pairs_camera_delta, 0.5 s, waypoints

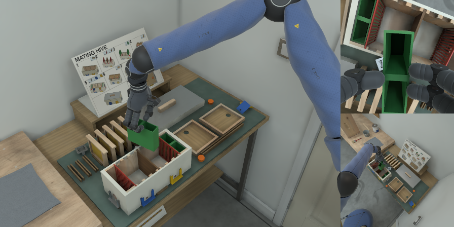R -111 41 1318, 1 74 67, -52 57 -63, 30, tips 0 -28 159, 15 24 160, -15 24 160. Base. Camera 1189, -1 -75 -66

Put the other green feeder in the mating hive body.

position x=-51 y=+60 z=-67 rotation rx=-0.3 ry=+6.3 rz=+6.2 grip=-14 thumb thumb_x=+0 thumb_y=+7 thumb_z=-3 index index_x=+0 index_y=-4 index_z=-2 middle middle_x=+0 middle_y=-5 middle_z=-1 | base forward=+0 left=+0 turn_left=+0.0
